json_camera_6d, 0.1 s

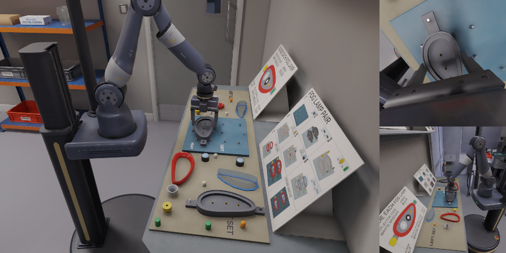R 63 -13 1124, 0 86 51, 98 11 -19, 87. Base. Camera 625, -1 -85 -52
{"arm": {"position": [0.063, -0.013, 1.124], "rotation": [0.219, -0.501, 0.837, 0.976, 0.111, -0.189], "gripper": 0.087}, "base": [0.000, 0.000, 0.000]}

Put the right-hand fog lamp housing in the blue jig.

{"arm": {"position": [0.063, -0.010, 1.126], "rotation": [0.219, -0.501, 0.838, 0.976, 0.110, -0.189], "gripper": 0.072}, "base": [0.000, 0.000, 0.000]}
